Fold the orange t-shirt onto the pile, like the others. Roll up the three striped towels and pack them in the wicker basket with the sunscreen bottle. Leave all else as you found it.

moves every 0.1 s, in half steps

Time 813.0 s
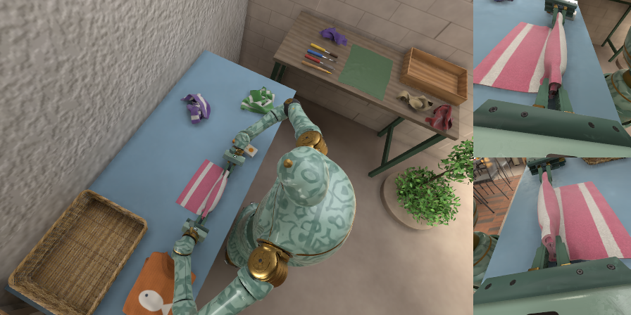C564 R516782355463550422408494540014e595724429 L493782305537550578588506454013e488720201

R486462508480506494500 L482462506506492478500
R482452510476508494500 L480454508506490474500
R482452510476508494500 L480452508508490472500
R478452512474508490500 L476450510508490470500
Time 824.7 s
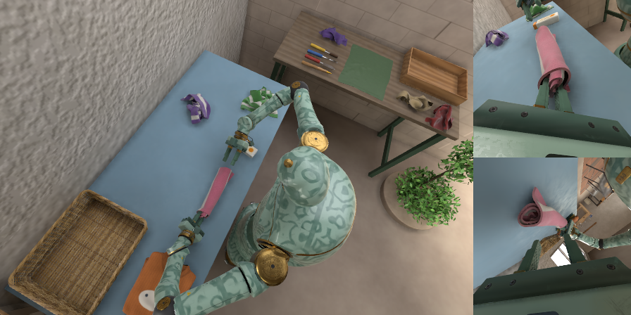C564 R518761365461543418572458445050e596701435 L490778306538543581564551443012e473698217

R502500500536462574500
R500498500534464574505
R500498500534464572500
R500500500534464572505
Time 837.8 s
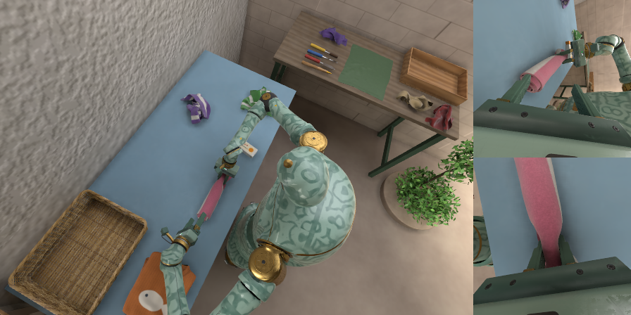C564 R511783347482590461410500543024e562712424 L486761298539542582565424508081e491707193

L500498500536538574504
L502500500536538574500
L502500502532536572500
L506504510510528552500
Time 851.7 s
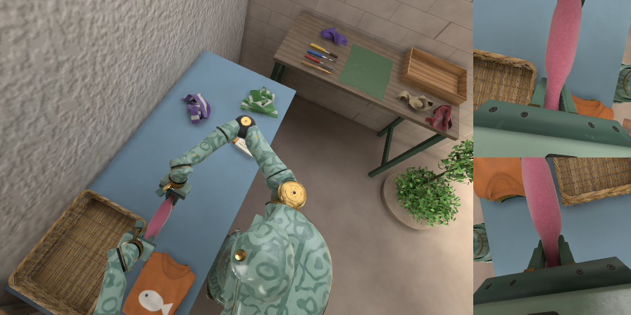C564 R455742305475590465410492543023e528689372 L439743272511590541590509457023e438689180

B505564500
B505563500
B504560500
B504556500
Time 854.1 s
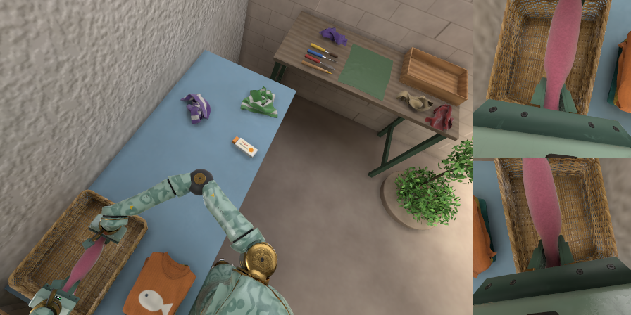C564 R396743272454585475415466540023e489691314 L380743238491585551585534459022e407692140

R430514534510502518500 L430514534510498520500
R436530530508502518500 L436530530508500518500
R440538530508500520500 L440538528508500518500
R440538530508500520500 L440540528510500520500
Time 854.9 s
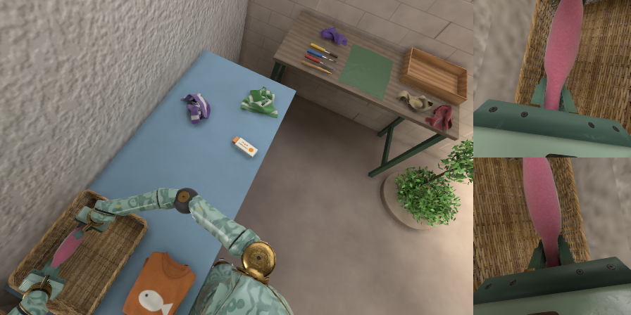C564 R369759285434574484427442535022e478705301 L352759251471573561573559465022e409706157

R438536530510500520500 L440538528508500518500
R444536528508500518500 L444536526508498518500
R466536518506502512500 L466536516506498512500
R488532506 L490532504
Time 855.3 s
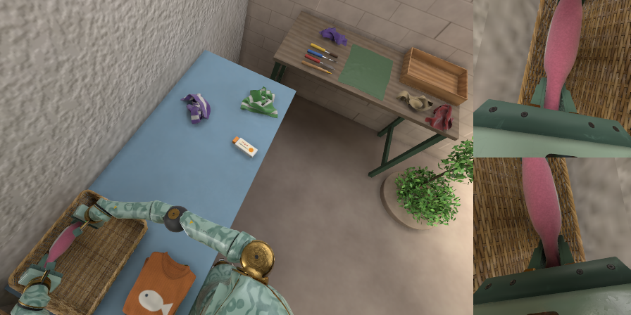C564 R359767289427568488433433532022e470713287 L343767256465568564568566468022e415713172

R498528502 L498528500
R500526500 L500528500
R504526498 L504526498
R508522496 L506522496
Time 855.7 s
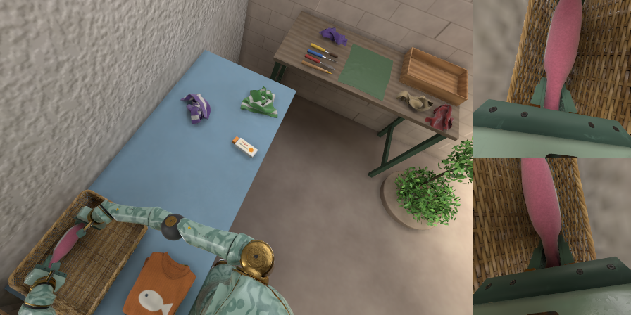C564 R360773289427567488433433532022e468716280 L343773255464568564567567468022e417717175

R510520496 L510520496500500502500
R510520494 L510520496
R508520494 L508520494
R508518498 L508518496
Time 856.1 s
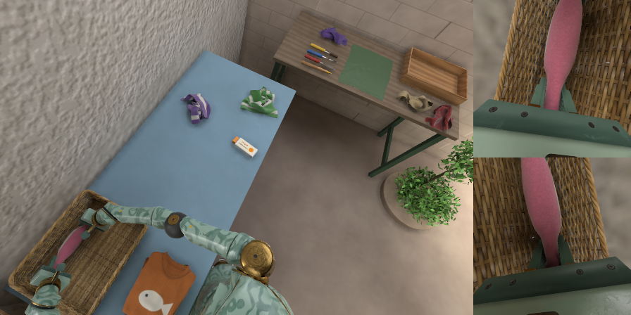C564 R361778288427567488433433532022e470719282 L345778254463567564567567468022e417720173

R506510498 L506510498
hold
L500498500
hold
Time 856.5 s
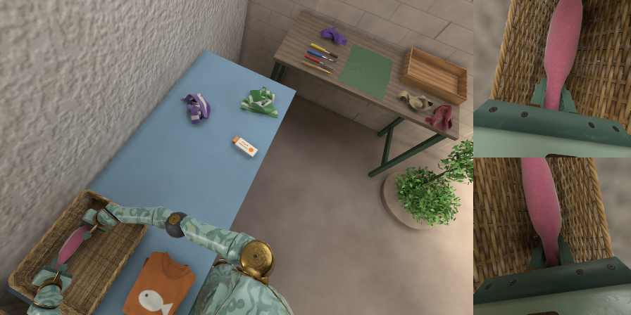C564 R362779288427567488433433532022e470720283 L346779254464567564567567468022e418720173

hold
R498494500500500500511 L498494500500500500511
R496490500500500500524 L498490500500500500524
R496490500 L498490502
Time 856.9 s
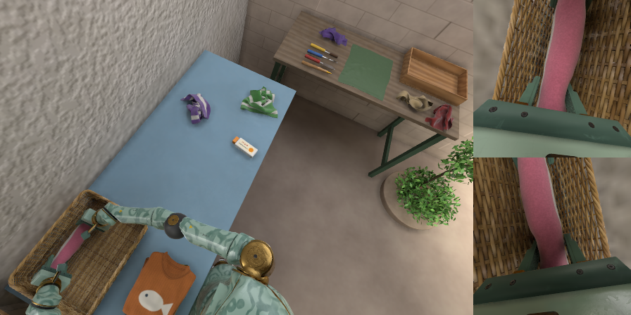C564 R361778288427567488433433532046e470719281 L345778254464568564567567468046e418720174

R498490502500500500513 L496490502500500500513
R500490502 L498488500
R500492500500500500513 L500492500500500500513
R500488500 L500490498
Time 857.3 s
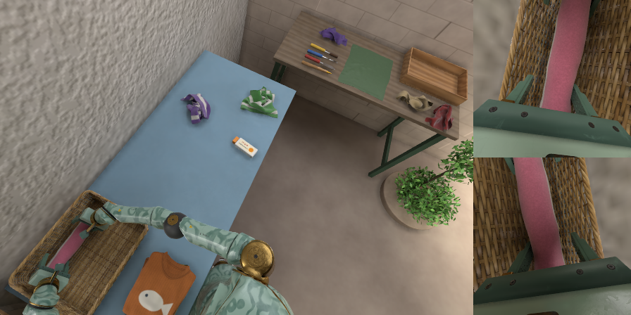C564 R361776288427568488433433532072e469718282 L345776255464568564567567468072e417719174

R502488500 L504488500
R512474498500500498500 L508474494500500498500
R524466492498500496500 L518462486498500496500
R532462492496500496500 L524460480498500496500
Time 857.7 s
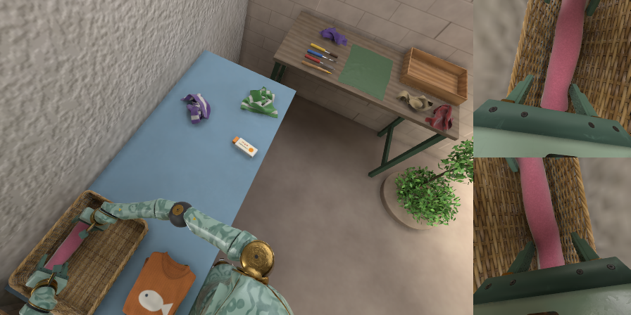C564 R364770288428569488432435533072e473716291 L347770253465569563568565467072e413716167

R532460492496500494500 L526460480498500494500
R530460492498500494500 L524460482498500494500
R530460490498498494500 L524460482498500494500
R530460492496498494500 L524460482498500494500
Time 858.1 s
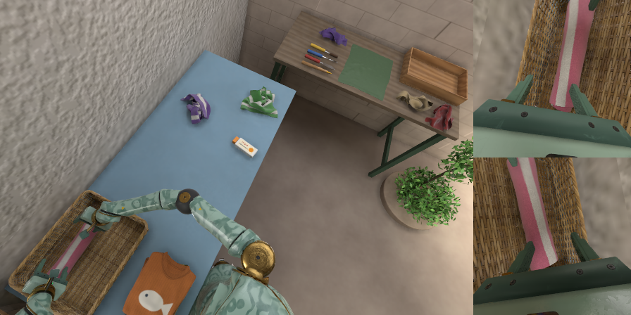C564 R370761286431571486429438534072e479709302 L353762249467571562571562466072e409709156

R532460492496500494500 L526460482496502494500
R540460488494500488500 L534460476494502488500
R550458484490500480500 L542456470490500480500
R554454482488500476500 L548456468488500476500
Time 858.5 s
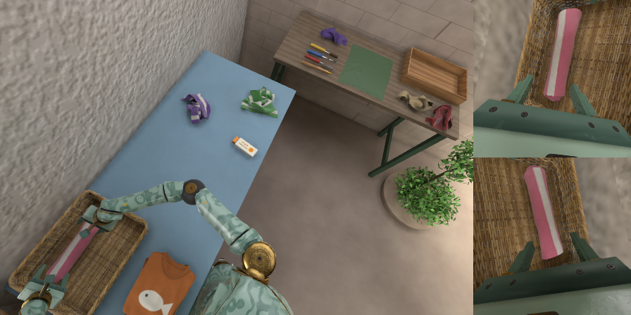C564 R380752284439577483423448537072e483702308 L360753243475578558577552463072e407702149

R556456482488500476500 L550456468488502476500
R556456482488498476500 L548456468490502476500
R554456480488498476500 L548456468490500476500
R554454480488500476500 L548454468488500476500
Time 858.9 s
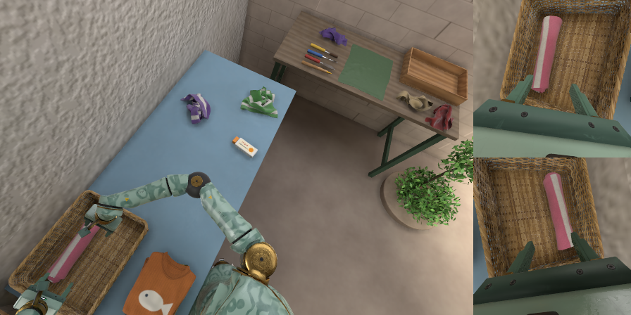C564 R390744280452584476416463540072e487693312 L370745237488584553584537460072e406694143

R552458482490500478500 L546458470488502478500
R534472490494498486500 L530474482492502486500
L510490494
L500498500500500498500
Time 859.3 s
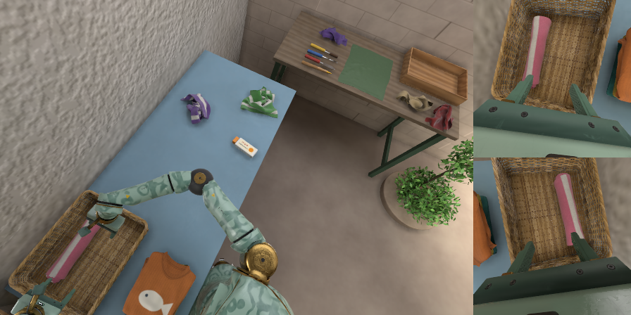C564 R397739278461588472413474541072e489689314 L376739233497588548587526458072e407689141

hold
hold
B500498500
B500493500
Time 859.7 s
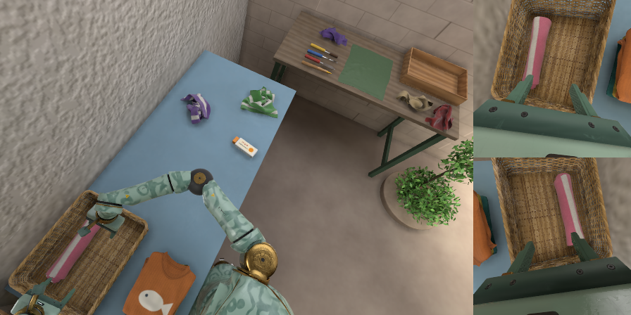C564 R398739279461588472413474541072e489689314 L376739233497588548587526458072e407690141

B499487500
B499482500
B499477500
B499472500
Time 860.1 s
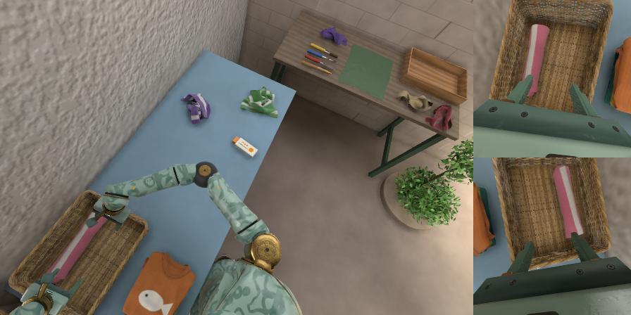C564 R402739286461588472413474541072e493689321 L380739241497588548587526458072e410690148

B499467500
B499463500
B498459500
B498454500
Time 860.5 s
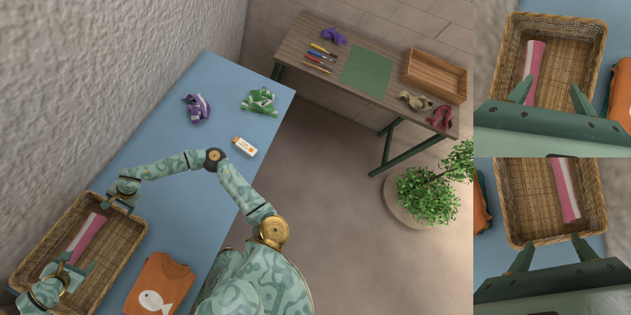C564 R409739299461588472413474541072e500689335 L387739254497588548587526458072e418690162

B498451500
B498447501
B498444501
B497442500
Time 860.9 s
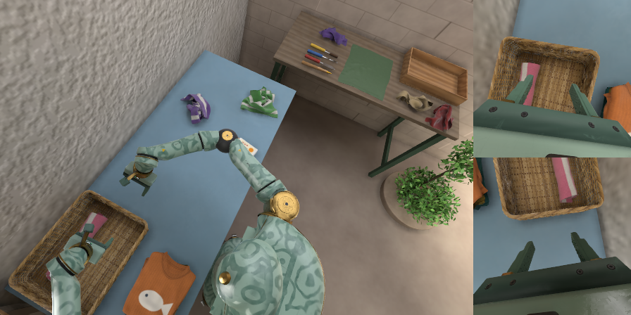C564 R421739323461588472413474541072e511689356 L399739278497588548587526458072e429690183

B497439500
B498437500
B498436500
B497436500
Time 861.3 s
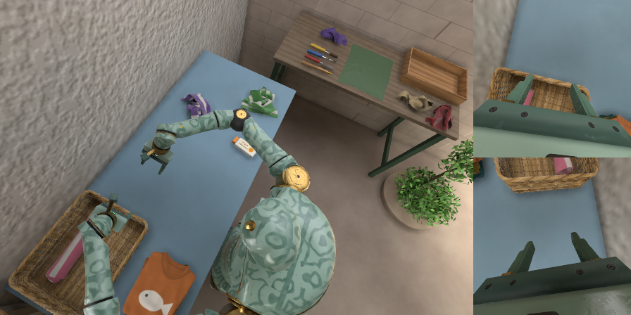C564 R434739348461588472413474541072e524689380 L413739303497588548587526458072e442690207

B497434500
B497434500
B497435500
B497435500
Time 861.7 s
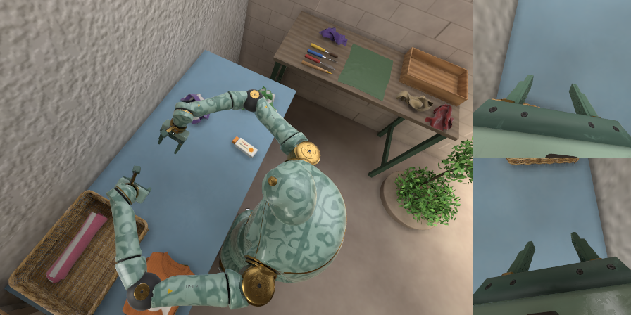C564 R448739373461588472413474541072e538689406 L427739328497588548587526458072e456690233

B498437501
B498438501
B497440500
B497442500
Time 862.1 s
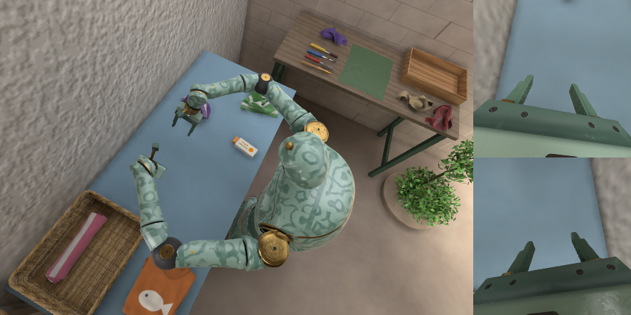C564 R460739394461588472413474541072e551689430 L438739349497588548587526459072e469690257

B498446500
B498448500
L500500498 B498452500
B498456500
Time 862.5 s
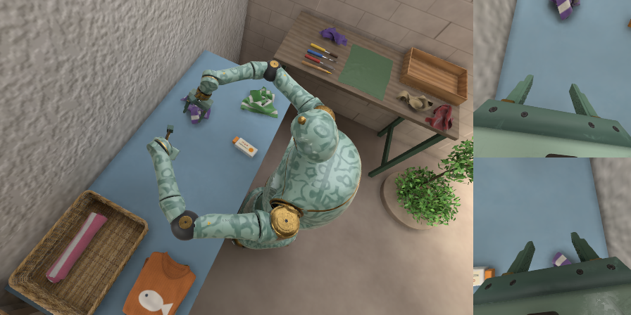C564 R472739417461588472413474541072e562689451 L450739372497588548587526459072e480690277

B499460500
B499464500
B498469500
B499473500
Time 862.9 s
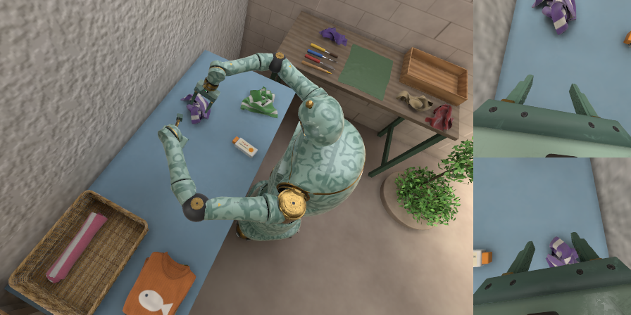C564 R478739429461588472413474541072e570689465 L457739384497588548587526459072e488690292

B499478500
B499483500
B500489500
B500495500
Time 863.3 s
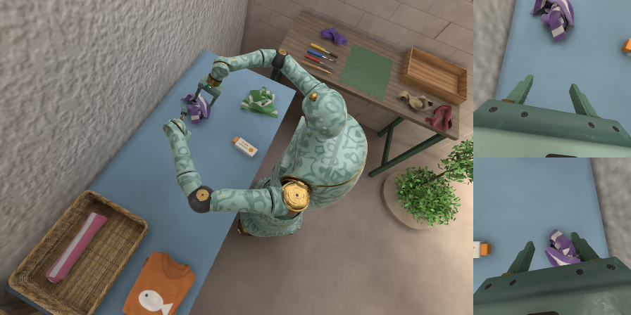C564 R482739436461588472413474541072e573689472 L460739391497588548587526459072e491690298

hold
hold
hold
hold
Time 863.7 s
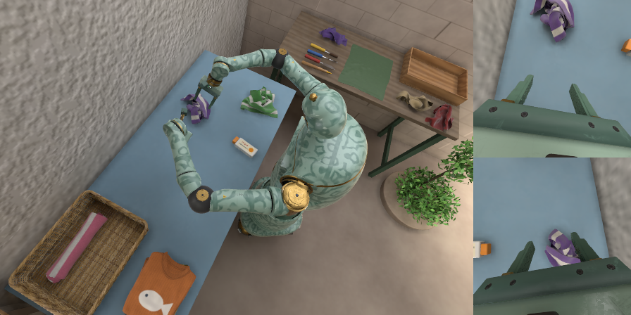C564 R482739436461588472413474541072e573689472 L460739391497588548587526459072e492690299

R506498506 L524504498494488496500
R512496514 L548510496488478494503
R516494518 L556510496484474494500
R516496516 L556508496484474492500
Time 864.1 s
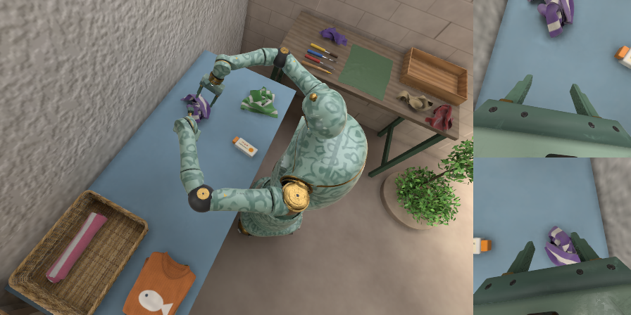C564 R484738439461588472413474541072e576689474 L470741390494592539594518471075e492687299

R516496516 L556510496484474492500
R514496516 L556510496484474492500
R514496516 L558510496486474492500
R516496518502502500500 L556510496486474492500
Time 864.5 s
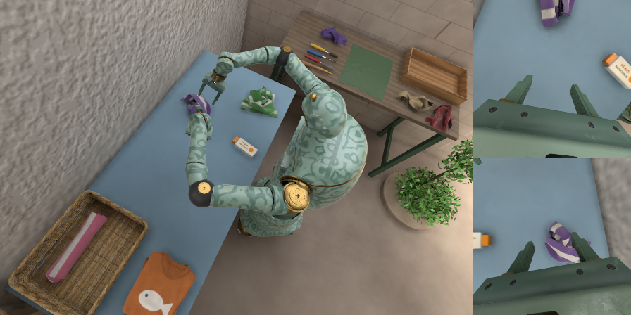C564 R487737443461588472413474541072e579689476 L482744390493596528599510490075e492684302

R514496516 L556510496484474492500
R514496516 L558510496484474492503
R514496516 L558510496484474492500
R514496516 L558510496484474492500
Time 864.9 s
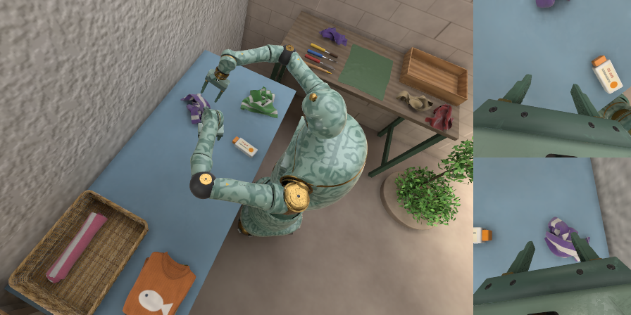C564 R490737447461588473413474542072e582688478 L495746389495599514599504510078e492682309

R514496518 L558510496486474492500
R514496516500500498500 L558510496486474492500
R516496516 L558510496484474492500
R516496518 L558510498486474492500
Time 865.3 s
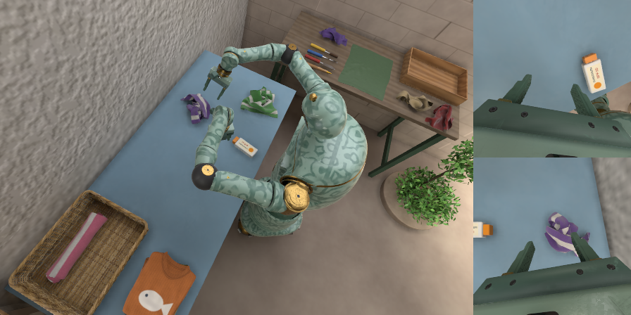C564 R493736451461588473413474542072e586688480 L508749388499600502596500530078e494682316

R516496520502502500500 L560520506492472496500
R518494522 L562530516496472498500
R518494524 L562534520500472500500
R518494526502500498500 L562534522502470500500
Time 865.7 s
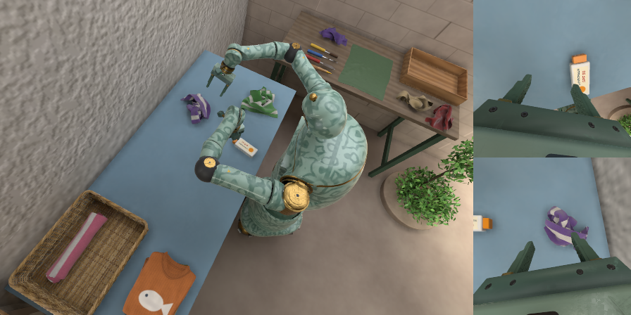C564 R497735456461588474413474542072e590687482 L521755392500600500587500550078e495687325

R518494526 L562534522500470500500
R518494526 L562534520500470500500
R520494526502500500500 L562536520502470500500
R520494524 L562534520502470500500
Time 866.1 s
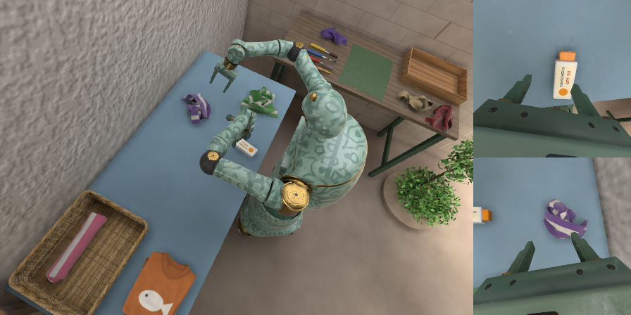C564 R500734461462589476413474542072e594687484 L533762396500600500574500567078e498695335

R518494524 L562534520500472500500
R516494524502500498500 L558532520500474500500
R510496516 L536520512500482500500
hold
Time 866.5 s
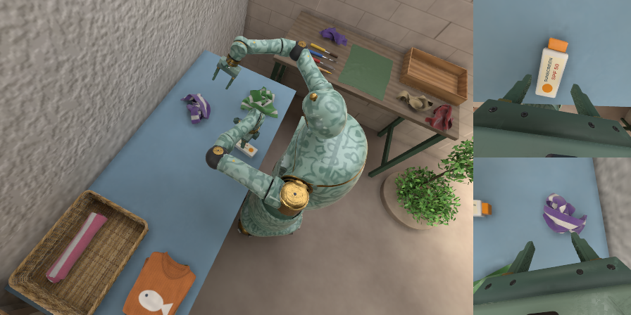C564 R504733466462589476413474541072e597686485 L544769400500600499560501580078e503701343

hold
R502500498
hold
hold
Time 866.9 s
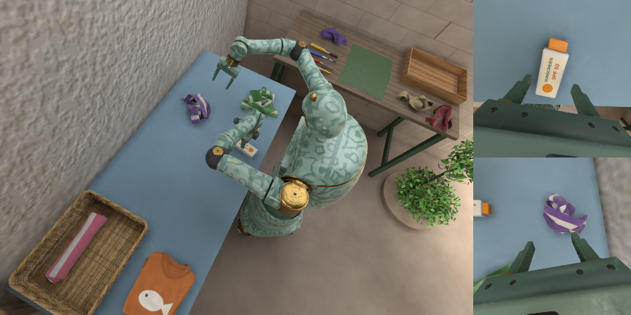C564 R504733466462590477413474541072e597686485 L544769400500600500560500580078e503701343

hold
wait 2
L502518498
L502536498
L502542498
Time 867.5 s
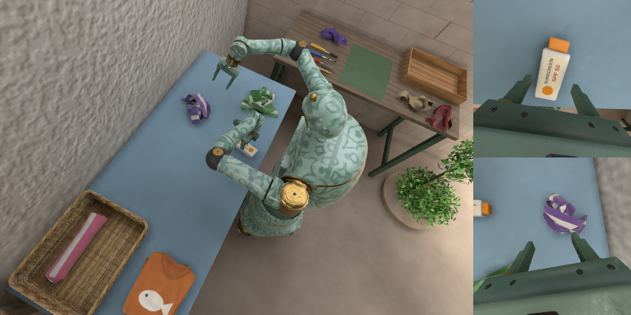C564 R504733466462590477413474542072e597686485 L544773400500600499560501580078e504704343

L502540498
L502540496
L502538498
L502524498
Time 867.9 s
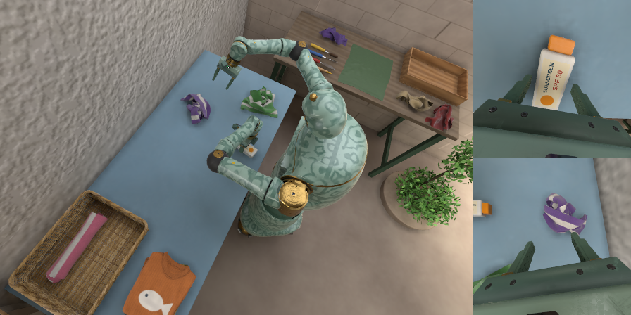C564 R504733466462590477413474541072e597686485 L544782399500600499561501580078e505709343

hold
hold
hold
L500498500502500500495
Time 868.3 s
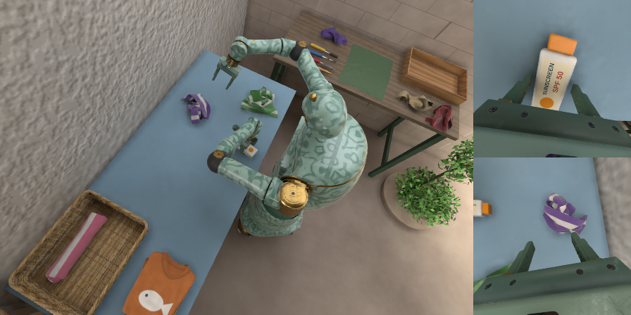C564 R504733466462590477413474541072e597686485 L545783399500600500561500580077e505710343

hold
L502500498500500500495
hold
L500500500500500500495
